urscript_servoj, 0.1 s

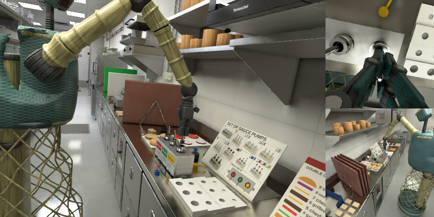R joints 135 12 -2 101 -13 -33 3, 752 -337 220, 1 0 -100, -3 -100 0, 4. Torso joints 833. Base. Camera 294 -1322 544, 31 93 -19, 95 -29 11
servoj([2.3510, 0.2158, -0.0333, 1.7644, -0.2273, -0.5789, 0.0448])
rq_move(246)
set_torso([0.833])
set_base([0.000, 0.000, 0.0000])

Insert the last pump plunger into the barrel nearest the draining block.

servoj([2.3321, 0.2151, -0.0329, 1.7641, -0.2274, -0.5611, 0.0456])
rq_move(255)
set_base([0.000, 0.000, -0.0002])
